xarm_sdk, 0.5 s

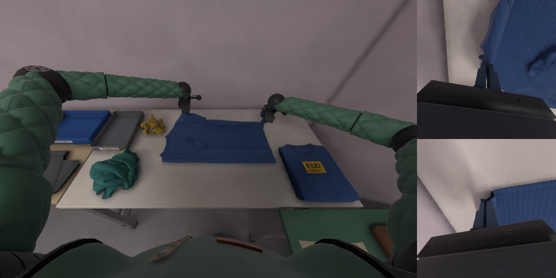R 865 -379 66, 26 0 -97, -97 0 -26, 3. L 890 138 122, 27 0 -96, -96 0 -27, 5. Base. Head 0 49. Camera 145 -2 721, 65 0 -76, 0 -100 0
right.set_servo_cartesian([865.4, -379.2, 66.2, -165.0, -0.1, -90.1])
right.set_gripper_position(24)
left.set_servo_cartesian([889.9, 137.8, 121.9, -164.6, 0.1, -90.0])
left.set_gripper_position(35)
base.move(0.0, 0.0, 0.0)
head.move(0.1, 48.6)

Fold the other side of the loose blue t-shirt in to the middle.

right.set_servo_cartesian([831.1, -379.0, 73.1, -158.3, 0.1, -90.0])
right.set_gripper_position(33)
left.set_servo_cartesian([819.6, 137.7, 133.6, -158.2, 0.1, -90.0])
left.set_gripper_position(52)
